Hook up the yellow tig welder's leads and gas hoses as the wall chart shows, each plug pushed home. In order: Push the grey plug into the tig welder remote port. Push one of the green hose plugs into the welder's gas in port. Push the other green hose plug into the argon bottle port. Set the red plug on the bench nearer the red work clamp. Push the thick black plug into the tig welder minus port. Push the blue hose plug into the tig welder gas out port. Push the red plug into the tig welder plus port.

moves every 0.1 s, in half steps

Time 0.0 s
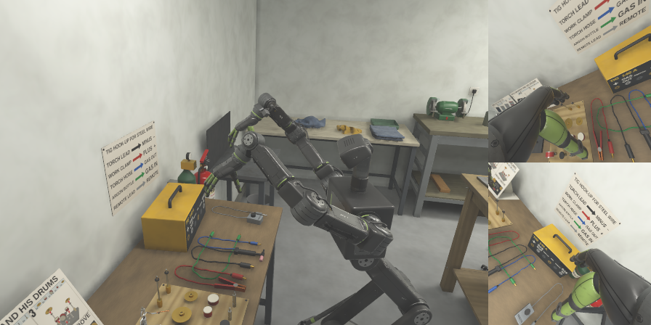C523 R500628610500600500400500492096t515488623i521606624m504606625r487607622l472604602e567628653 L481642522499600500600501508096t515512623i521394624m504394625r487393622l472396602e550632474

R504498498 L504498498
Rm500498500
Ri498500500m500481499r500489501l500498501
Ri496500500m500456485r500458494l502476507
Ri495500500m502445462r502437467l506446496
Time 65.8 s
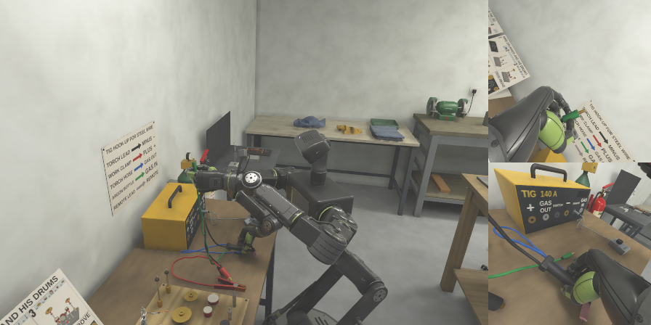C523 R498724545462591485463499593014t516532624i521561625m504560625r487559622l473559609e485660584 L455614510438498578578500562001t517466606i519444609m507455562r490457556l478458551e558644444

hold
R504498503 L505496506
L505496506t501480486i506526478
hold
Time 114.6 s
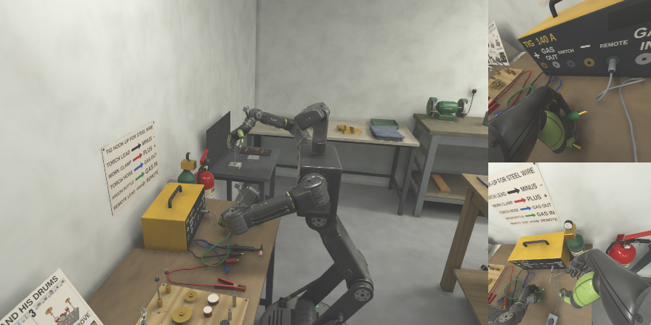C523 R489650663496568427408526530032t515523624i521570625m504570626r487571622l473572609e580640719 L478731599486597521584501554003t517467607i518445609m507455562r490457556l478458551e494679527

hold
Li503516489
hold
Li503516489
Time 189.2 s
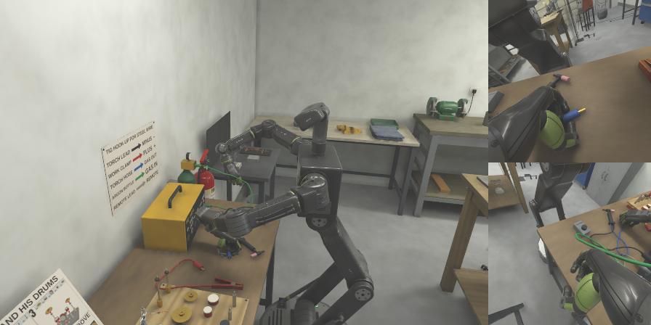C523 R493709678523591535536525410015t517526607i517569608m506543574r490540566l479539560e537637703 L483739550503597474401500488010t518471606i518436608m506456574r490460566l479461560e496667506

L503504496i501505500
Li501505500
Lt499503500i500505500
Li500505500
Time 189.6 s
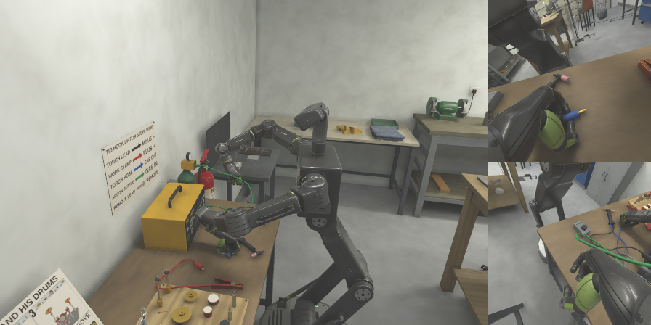C523 R493709677523591535536525410015t517526607i517569608m506543574r490540566l479539560e537637703 L483739550503597474401500488007t518471606i518441608m506456574r490460566l479461560e496667506

Li500505500
Li501505500
Li501505500
Li500501500
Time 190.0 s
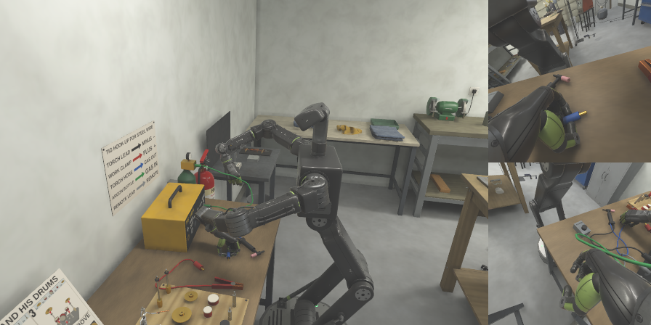C523 R493709678523591535536525410015t517526607i517569608m506543574r490540566l479539560e536637703 L484739550503597474401500488007t518473605i519446608m506457574r490460566l479461560e496667506

Lt500490497i501508495m500500498r500500498l500500498
Lt501480492i503516488m500500497r500500497
Lt503475489i505520484m500500497l501500497
Lt503478489m500500497r500500497
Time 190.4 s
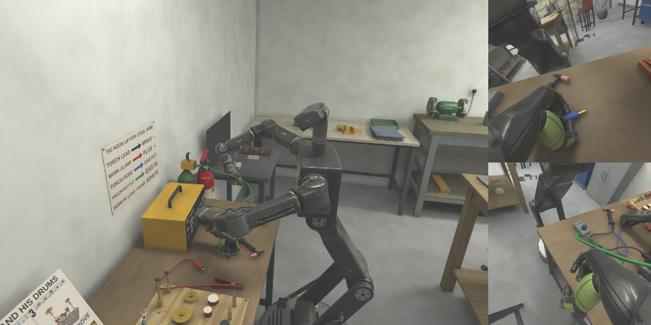C523 R493709677523591535536525410015t517526607i517569608m506543574r490540566l479539560e536637703 L483739550503597474401500488002t518468606i519446607m506456571r490460564l479461557e496667506

Lt503477487i506523482m500500497r500500497l501499497
Li505523483m500500497r500500497
Lm500500497r500500497l500500498
Lm500500497r500500497l500500498
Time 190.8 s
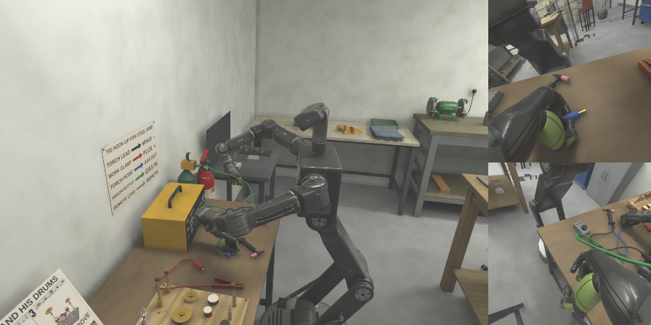C523 R493709678523591535536525410015t517526607i517569608m506543574r490540566l479539560e537637703 L483739550503597474401500488001t518467606i519445608m506456568r490460560l479460554e496667506

hold
Li505524482m500500497r500499498l500499498
hold
hold
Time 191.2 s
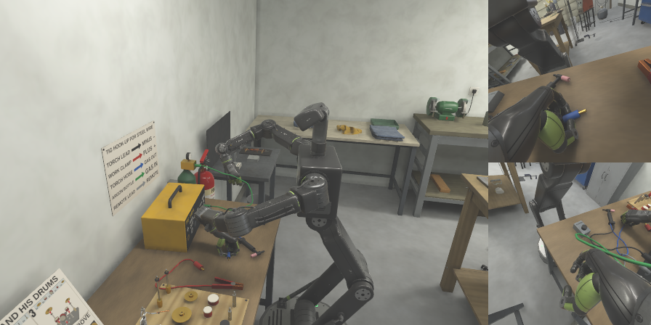C523 R493709678523591535536525410015t517526607i517569608m506543574r490540566l479539560e537637703 L483739550503597474401500488001t518467606i519445608m507456564r491459558l479459552e495667506

L505480497m500499498r499499499l500499499
L504454498500504500500
L499430507501518502500t502481487i505524481r500499499l500499499
L497424517500536500500t501485490i504520485m500499499r500499498l500499499e486454525
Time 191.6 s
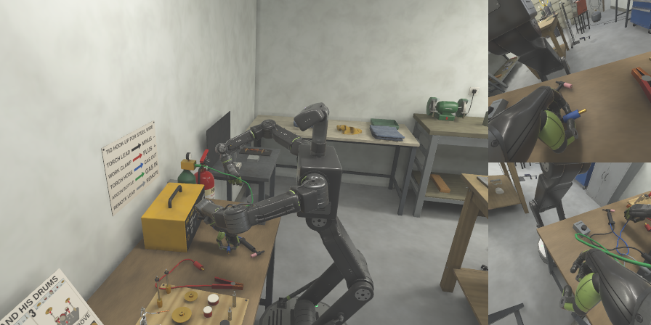C523 R493709677523591535536525410015t517526607i517569608m506543574r490540566l479539560e537637703 L483729551500597475400499497002t518466606i519444609m506455563r490459557l478458551e495663506

L495440527502554499500t500489493i503517488m500499498l500499498e478442551
L492464533502566499500t500493495i503515490e478432569
L488480535502568499500m500500499r500498499e480438577
L484484535502568499500m500500501l500501501e488458571
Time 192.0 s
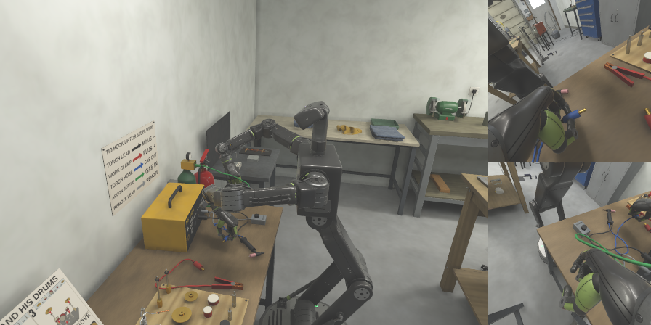C523 R493709678523591535536525410015t517526607i517569608m506543574r490540566l479539560e536636703 L480722558489597478410500543003t518467607i518444609m506454561r490457555l478457550e491649518

L482490531502568499500e493488555
L478490533504568498500
L474496533503570496500
L469498533502570499500
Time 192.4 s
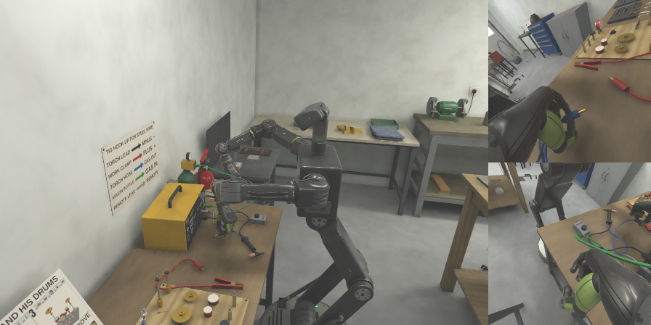C523 R493709677523591535536525410015t517526607i517569608m506543574r490540566l479539560e537636703 L474721566482598487443500582003t518467607i518444609m506454562r490456555l478458551e490647529

L465502533502568499500t500491494i504516489r500500501
L463506534502568499500t500488493i504519487
L459510529502566499500t501486491i505521484
L455514522500562500500t501483489i505522482
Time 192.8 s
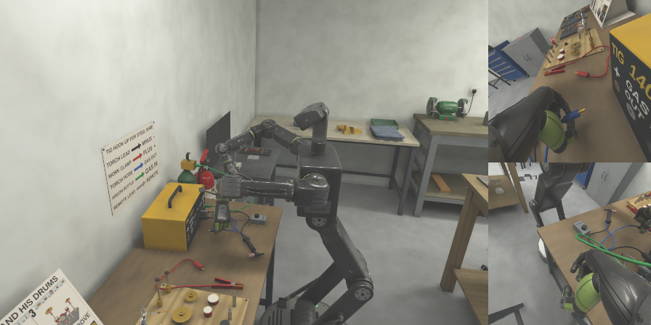C523 R493709678523591535536525410015t517526607i517569608m506543574r490540566l479539560e537636703 L465723574479598497489500599003t518467606i519444609m506454562r490456556l478458551e490645535

L457514512500548500500t501481488i506524480
L462512505500534500500t501479486i506526478
L478506500502520499500
hold
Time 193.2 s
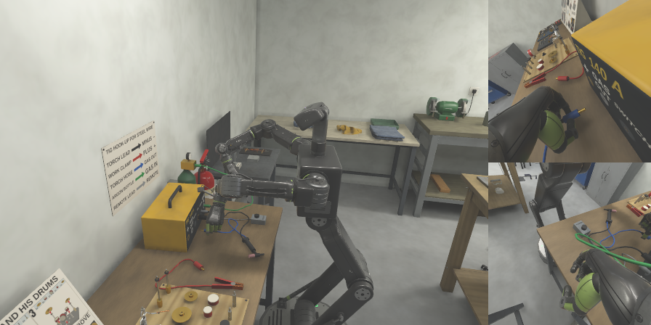C523 R493709678523591535536525410015t517526607i517569608m506543574r490540566l479539560e536636703 L459725576480598502511500599002t518466606i519444609m506454562r490456556l478458551e490645536

hold
Lt501484490i505523483r499500499
Lt500488493i504519487l500499499
Lt499493495i503516489m500500499
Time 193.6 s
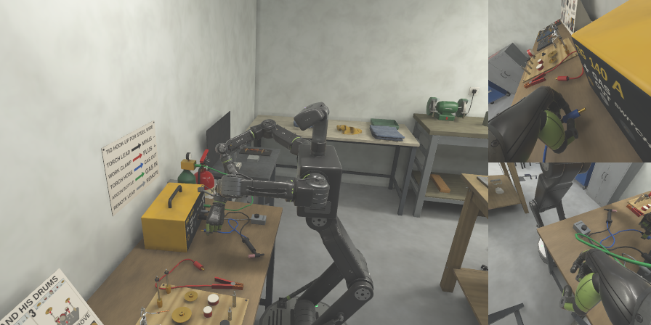C523 R493709678523591535536525410015t517526607i517569608m506543574r490540566l479539560e537636703 L459725576480598502511500599002t518466606i518444609m506454562r490456555l477458550e490645536

hold
L502498495t499493495m500501500l501500500
Li503516489
hold
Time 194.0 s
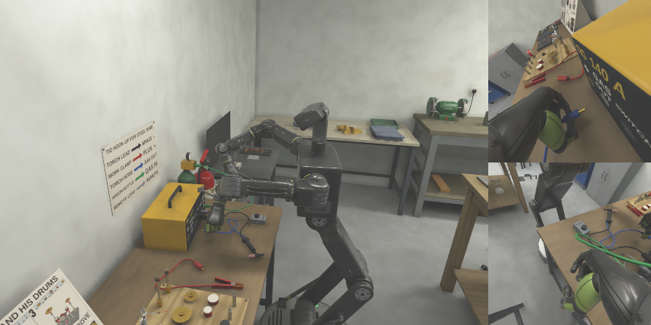C523 R493709678523591535536525410015t517526607i517569608m506543574r490540566l479539560e537636703 L459725575480598502511500599002t518467606i519444609m506455562r489456555l478458550e490645535

hold
hold
hold
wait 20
Lt498493496i504516488m500500501r500500501l500501501
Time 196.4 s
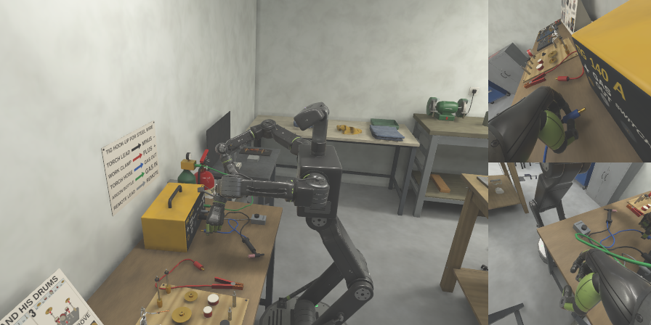C523 R493709678523591535536525410015t517526607i517569608m506543574r490540566l479539560e537636703 L459725575480598502511500599002t518467606i518444609m506455562r489456555l478458550e490645535

hold
hold
hold
hold
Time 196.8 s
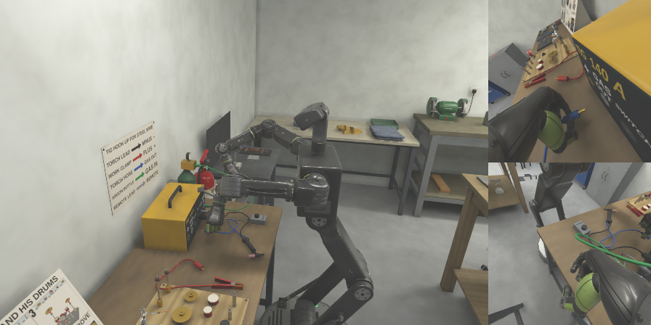C523 R493709678523591535536525410015t517526607i517569608m506543574r490540566l479539560e537636703 L459725575480598502511500599003t518468607i519445609m506455563r490456556l477458551e490645535

hold
hold
hold
hold
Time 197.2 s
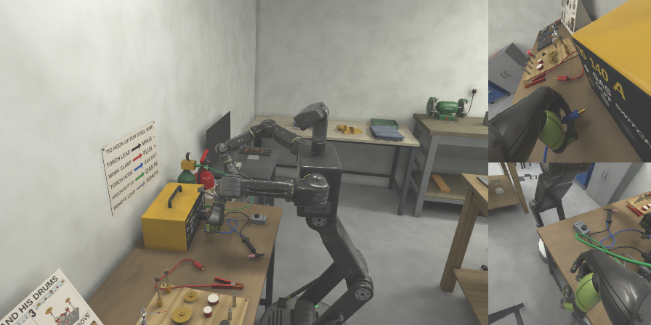C523 R493709678523591535536525410015t517526607i517569608m506543574r490540566l479539560e537636703 L459725575480598502511500599003t517468607i519445608m506455563r490456556l477458551e490645535

hold
hold
hold
L488498499500502500500
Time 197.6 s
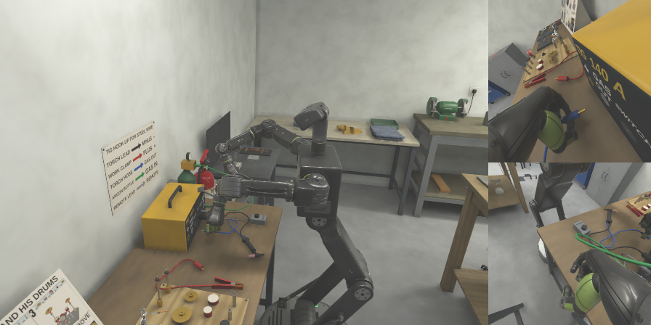C523 R493709678523591535536525410015t517526607i517569608m506543574r490540566l479539560e537636703 L459725575480598502511500599003t517468607i519445608m506455563r490456556l477458551e490645535

L476500501501504497500
L471500501500506496500t499490493i503516489l501500500
L473500500t500488492i504518487
L484498499t500485490i504520485
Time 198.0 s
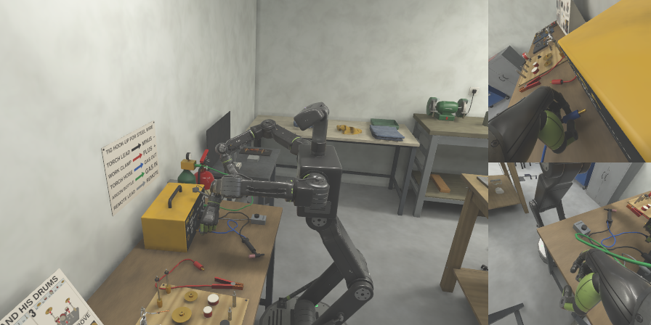C523 R493709678523591535536525410015t517526607i517569608m506543574r490540566l479539560e537636703 L452725576482598502514500599003t517467607i519445608m506455563r490456556l478458551e490646537

L495498498500502500500t501483489i505522483
Lt501481487i505524481
Lt500485490i504521484m500499499r500500499
Lt500489493i504517488l500499499
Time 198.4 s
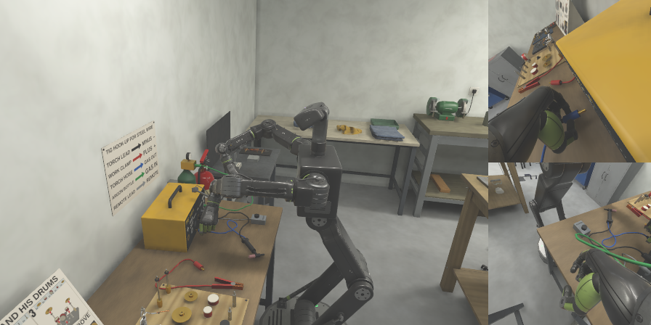C523 R493709678523591535536525410015t517526607i517569608m506543574r490540566l479539560e537636703 L452725576482598502515500599002t517467607i519445608m506455562r490457556l478458551e490646537

Lt500492495i503515491
hold
Li503515490l501500500
Lt499492494m500501501
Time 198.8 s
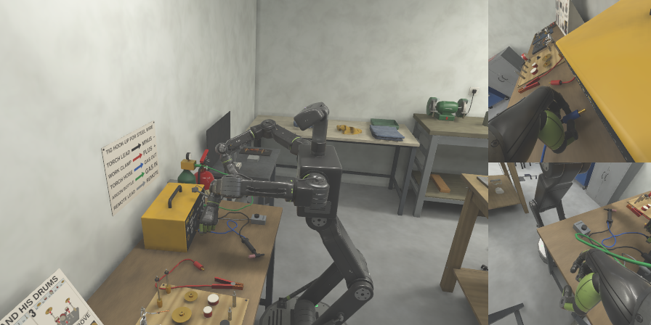C523 R493709678523591535536525410015t517526607i517569608m506543574r490540566l479539560e537636703 L452725576482598502515500599003t517467607i519445609m506454562r490457555l478458550e490646537

hold
hold
hold
hold
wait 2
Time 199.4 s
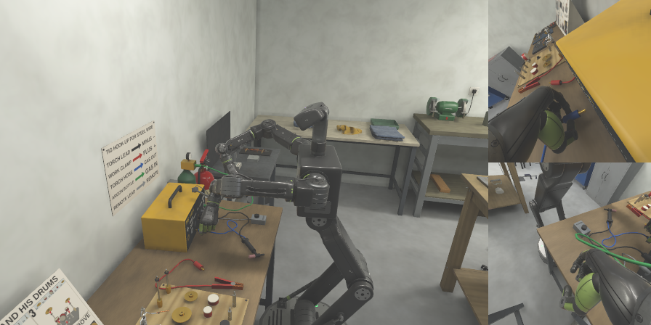C523 R493709678523591535536525410015t517526607i517569608m506543574r490540566l479539560e537636703 L452725576482598502515500599002t517467607i519444609m506455563r490457555l478458550e490646537

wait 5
Lt500491494
hold
hold
hold
Lt500492494
hold
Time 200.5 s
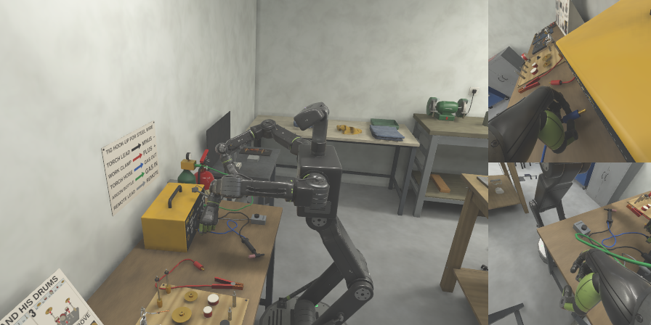C523 R493709678523591535536525410015t517526607i517569608m506543574r490540566l479539560e537636703 L452725576482598502515500599002t517467607i519444609m506455563r490457555l478458550e490646537

hold
hold
hold
hold
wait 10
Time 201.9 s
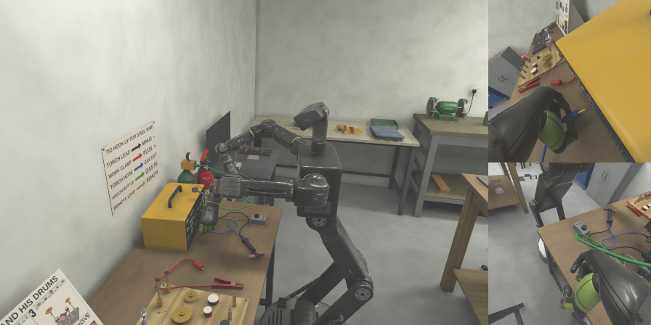C523 R493709678523591535536525410015t517526607i517569608m506543574r490540566l479539560e537636703 L452725576482598502515500599002t518467607i519444609m506455563r490457555l478458550e490646537

hold
hold
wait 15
L498498496502496504500
L494498496504494507500
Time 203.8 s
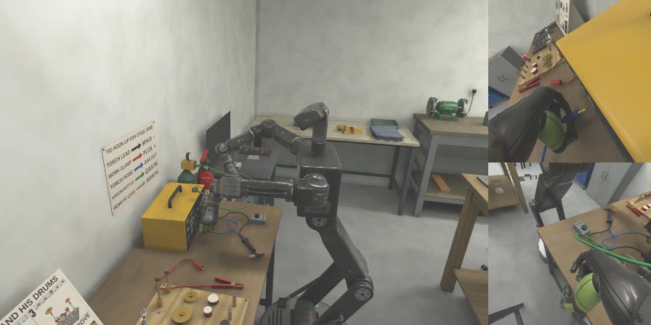C523 R493709678523591535536525410015t517526607i517569608m506543574r490540566l479539560e537636703 L452725576481598502513500599002t518467607i519444609m506455563r490457555l478458550e490646537

L490498498t501490494i503516490
L487498500
L487498502t500490494
L491498500500500500500
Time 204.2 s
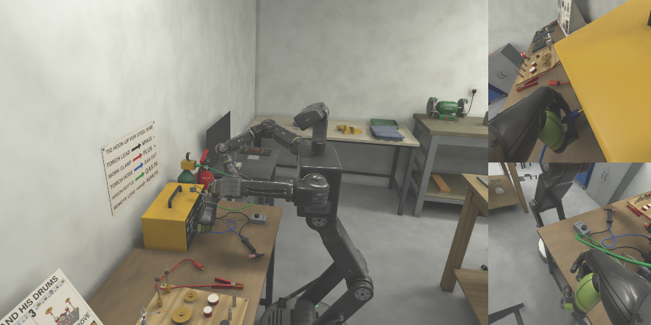C523 R493709678523591535536525410015t517526607i517569608m506543574r490540566l479539560e537636703 L449725576479598503512499599003t518467607i518445609m506455563r490457555l478458550e490647538

L491498500t499491494
L491498500i503515490
L495498498
Li503516489
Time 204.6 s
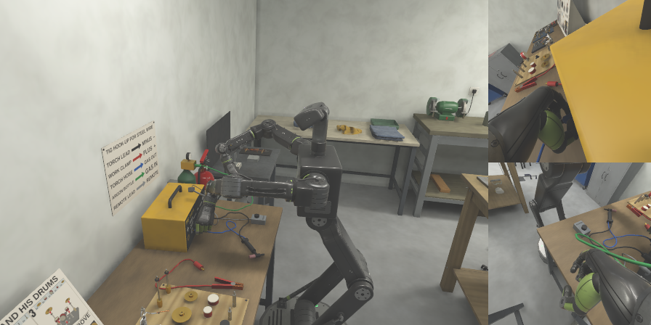C523 R493709678523591535536525410015t517526607i517569608m506543574r490540566l479539560e537636703 L447726576479598503512500599003t518467607i519444609m506455563r490457555l478458550e490647539

Lt501488492i504518487r500500501
Lt501485491i504520485
Lt502482488i505523482
L503494496t502479486i506524480
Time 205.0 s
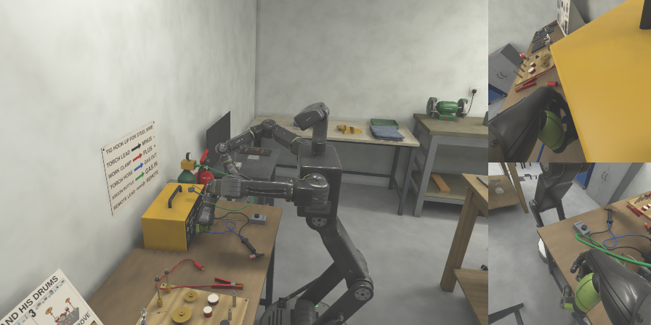C523 R493709678523591535536525410015t517526607i517569608m506543574r490540566l479539560e536636703 L447726576479598503512500599002t518467607i518445609m506455563r490457556l478458550e490647539

L505492497i506525479
L503494496t502480487i506524480r500500499
Lt501485490i505521484m500499499
L501496497t501489493i504518488m500499498r500499498l500500499
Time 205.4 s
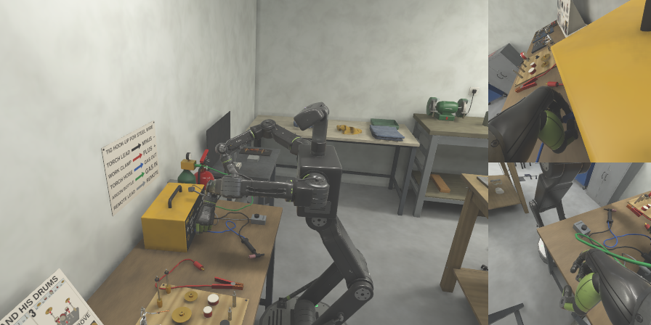C523 R493709678523591535536525410015t517526607i517569608m506543574r490540566l479539560e537636703 L447725576479598503512499599002t518467607i519444609m506455562r490457556l478458550e490647538

L501494502t501490493i504517488m500499499r500500499
L501496502t501487492i505519486l500500501
L500500500t501485490i505522484m500500501r500500501
Lt501482488i506523481r500500501
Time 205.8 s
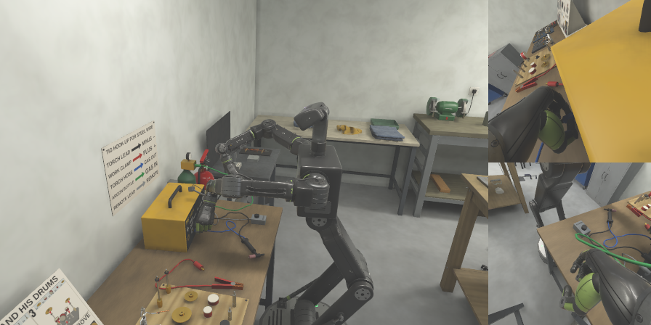C523 R493709678523591535536525410015t517526607i517569608m506543574r490540566l479539560e537636703 L447725577479598503512500599003t518467606i518444609m506454562r490456555l478458550e490647539

L501502497t501480486i506525479m500501501
L500502496t502479486i507526478
L499502494
L499498494i506526478
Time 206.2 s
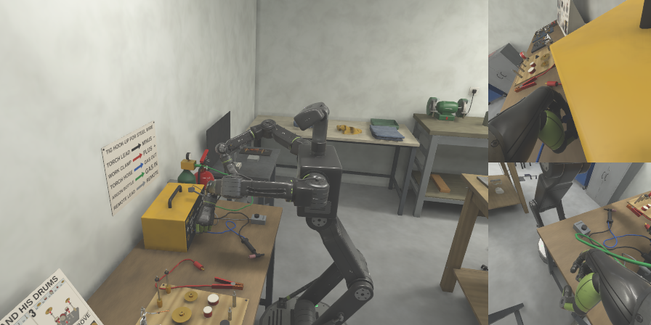C523 R493709678523591535536525410015t517526607i517569608m506543574r490540566l479539560e536636703 L447726576479598503512499599002t518466606i518444609m506455562r490456556l478458551e490647539

L501496493
L499494494
L500494496
L499494498
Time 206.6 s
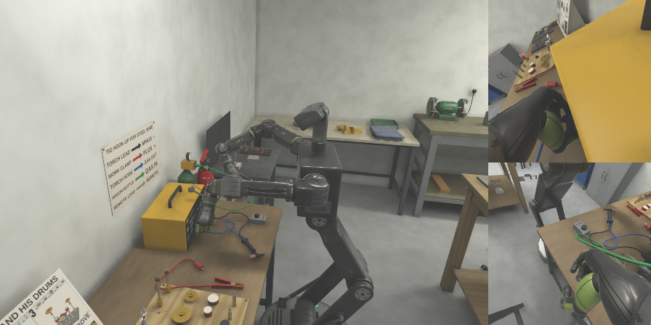C523 R493709678523591535536525410015t517526607i517569608m506543574r490540566l479539560e536636703 L447725576479598503512499599001t517466606i519444609m506455563r490456556l478458551e490647538

L500496500
L500498500
hold
hold
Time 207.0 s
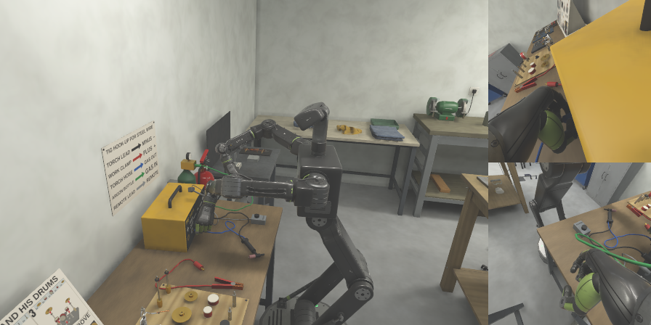C523 R493709677523591535536525410015t517526607i517569608m506543574r490540566l479539560e536636703 L447725576479598503512500599001t517466606i519444609m506455563r490456556l478458551e490647538

hold
L494498501
L487498502
L484498503
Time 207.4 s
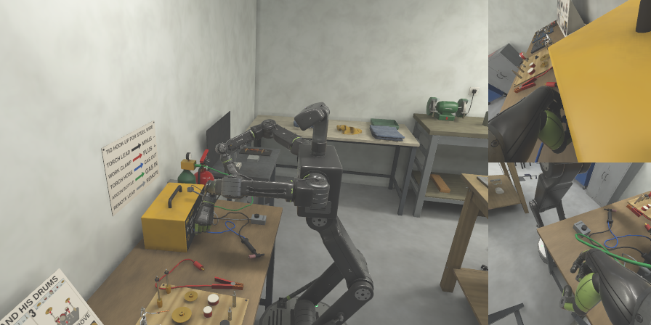C523 R493709677522591535536525410015t517526607i517569608m506543574r490540566l479539560e536636703 L446726576479598503512500599001t517466606i519444609m506455563r490456556l478458551e490647539

L484498503
L486496503
L486494503
L486496503
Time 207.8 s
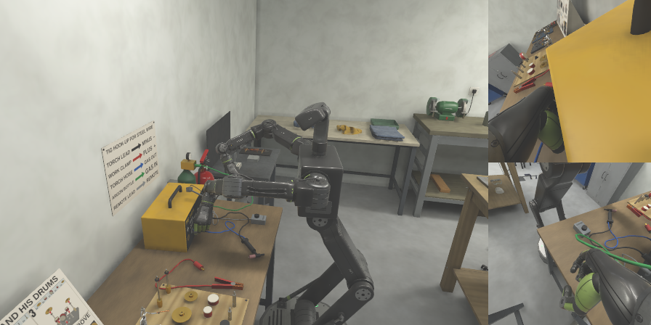C523 R493709677522591535536526410015t517526607i517569608m506543574r490540566l479539560e536636703 L445725577479598503511500599001t516465606i518443609m506455563r490456556l478458551e490648540

L487498504
L487500504t504480486i506526480
L487500502
L490500498
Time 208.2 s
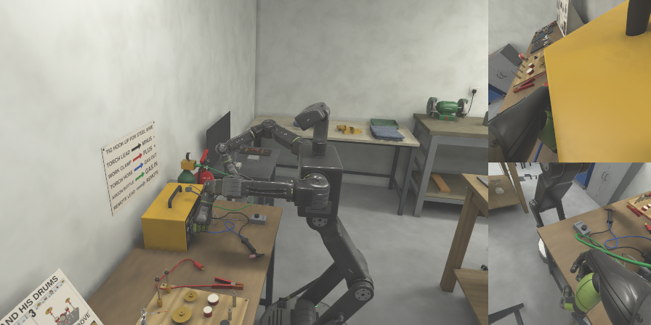C523 R493709677523591535536525410015t517526607i517569608m506543574r490540566l479539560e536636703 L444726577479598503511500599001t517465605i518443609m506455563r490456556l478458551e490649541

L487500497
L487498497
L486496498
hold
L487498500
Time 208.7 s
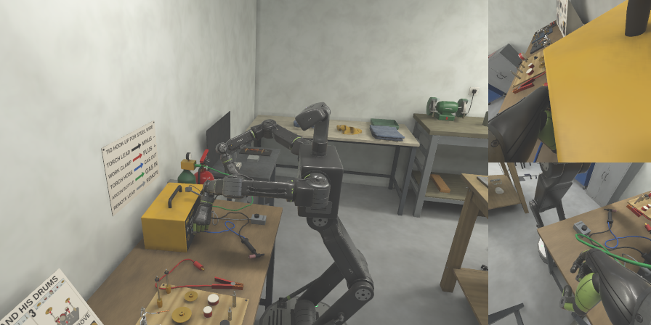C523 R493709677522591535536526410015t517526607i517569608m506543574r490540566l479539560e536636703 L444726577479598503511500599001t516465605i518443609m506455563r490456556l478458551e490649541

hold
hold
L494498496t502489494i503515491
L502496495t500501500i500501500
L502498495t500502500i500498500
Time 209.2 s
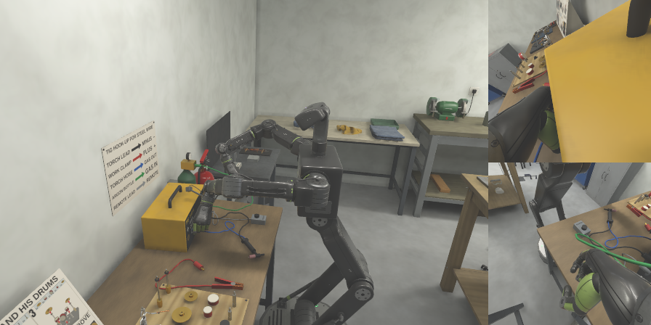C523 R493709678523591535536525410015t517526607i517569608m506543574r490540566l479539560e536636703 L444725577478598503512499599003t516466606i518442610m506455563r490456556l478458551e490648540

L502498495t499504500i499497500
Lt500509500i499489498m500501503r500501502l500501501
L504494494t500512501i499488497m500501507r500502506l501502505
L507480496t501509501i499493498m500501508r500501504l500501503
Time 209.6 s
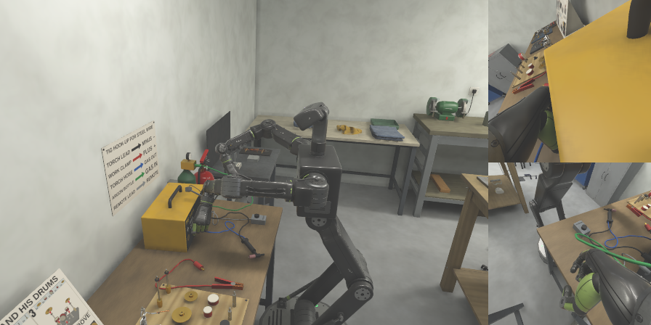C523 R493709678523591535536525410015t517526607i517569608m506543574r490540566l479539560e536636703 L444725576479598503512500599018t516477606i517431608m506456567r490458560l478459554e490648540

L514464497t501501500m500501507r500503504l501502505
L529456495t501497500i500502500m500500505r500502504l500500503
L545456491r500501505l500500502
L557462490l500500502
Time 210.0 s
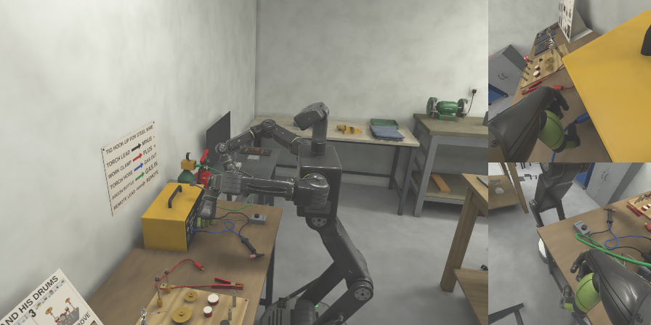C523 R493709678523591535536525410015t517526607i517569608m506543574r490540566l479539560e537636703 L451716576478598503512499599016t517475606i517432607m506457573r490460565l478460557e490642536

L562468490t500499500
L556476490m500500501
L541482493l501500501
L522490496
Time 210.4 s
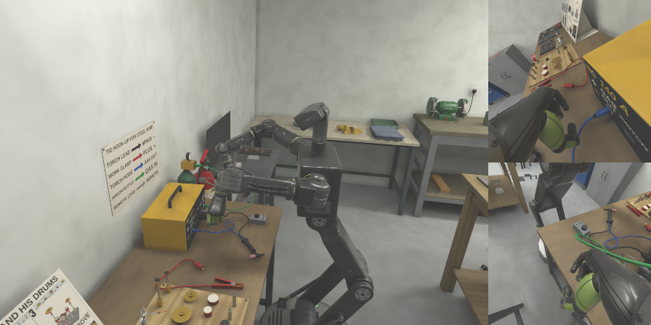C523 R493709678523591535536525410015t517526607i517569608m506543574r490540566l479539560e537636703 L461712574478598503512499599015t517474606i517432607m506457574r490460566l478460559e491637531

hold
Ll500501501
hold
Li500500501
Lt501502504i499496506m500500504r500500501
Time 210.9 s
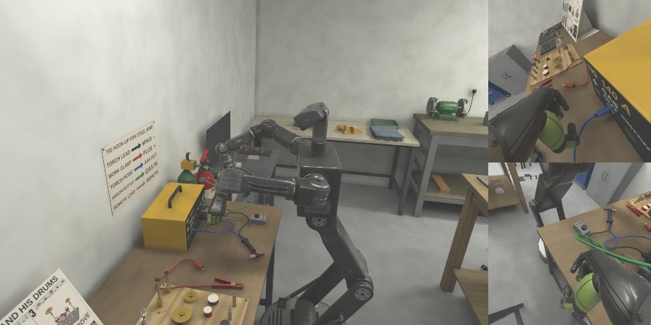C523 R493709678523591535536525410015t517526607i517569608m506543574r490540566l479539560e536636703 L461712574479598503512499599015t517474606i517432608m506457575r490460566l478461560e491637531

Lt501512513i500485515m499499520r500502512l501501504
Lt500525517i501471516m498478541r499493538l501500525
Lt500531513i503469509m498445545r497454554l497476545
Lt500526504i505480502m499446529r498436541l492441539
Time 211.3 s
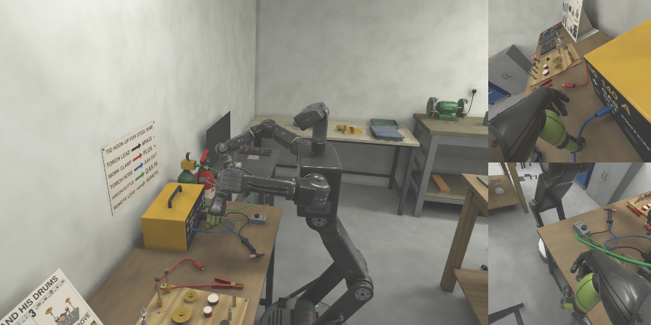C523 R493709678523591535536525410015t517526607i517569608m506543574r490540566l479539560e537636703 L461712574479598503512499599078t517503625i518398625m504422623r488437617l478452598e491637531

Lt498514499i504492499m500461509r499444516l492437517
Lm500482499l496462498
Lr500490498l500485494
Lt499501500l500494497
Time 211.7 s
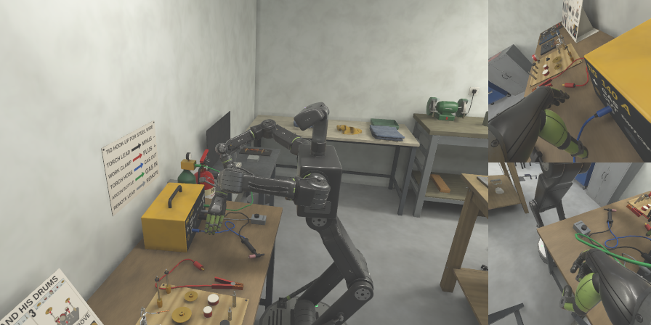C523 R493709678523591535536525410015t517526607i517569608m506543574r490540566l479539560e537636703 L461712574479598503512499599096t516512623i521394624m504394625r488395622l472398604e491637531

L503498496501498502500t499492501i500504501m500505500r500504500l501505502
L508496489508488503500t500484501i500512501m500513500r500512500
L515492481517478503500t500486501i500514501m500513500r500512500
L523490471528466502500i500512500m500513501r500511500l500507503
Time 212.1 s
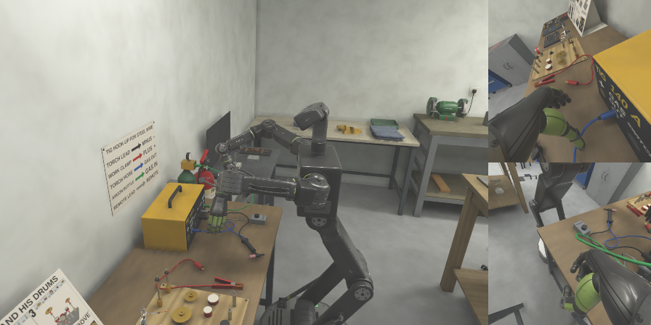C523 R493709678523591535536525410015t517526607i517569608m506543574r490540566l479539560e537636703 L463711572476597509501491600077t515499624i521408626m504407625r488406622l473405606e491637527

L527490464536456505500t500493500i500511499m500512500r500512500l500518503e509496424
L527492460537450506500t500495499i500511500m500512500r500512500l500519502
L525490461538448508500t500499498i500512500m500512500r500512500l500514501
L521492461535446512500t500492499i500513500m500512500r500512500l500505500
